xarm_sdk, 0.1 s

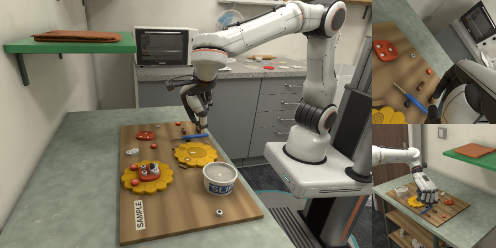R 536 68 57, -23 -3 -97, 24 -97 -3, 6, tips 24 46 153, 25 85 155, 9 62 103, -14 57 92, -30 56 83. Base. Camera 664 759 391, -11 -90 -43, -99 11 4
arm.set_servo_cartesian([536.0, 68.1, 56.7, -178.4, 13.4, 14.5])
arm.set_gripper_position(40)
arm.move_thumb(24.3, 45.6, 153.3)
arm.move_index(25.4, 84.9, 155.2)
arm.move_middle(9.0, 61.6, 103.3)
arm.move_ring(-14.2, 57.4, 92.1)
arm.move_little(-30.4, 55.9, 83.3)
base.move(0.0, 0.0, 0.0)

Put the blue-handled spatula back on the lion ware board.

arm.set_servo_cartesian([535.1, 70.6, 51.0, -178.0, 13.8, 14.1])
arm.set_gripper_position(36)
arm.move_thumb(24.3, 45.6, 154.3)
arm.move_index(24.4, 86.9, 156.2)
arm.move_middle(9.0, 61.6, 105.3)
arm.move_ring(-14.2, 57.4, 94.1)
arm.move_little(-29.4, 54.9, 84.3)
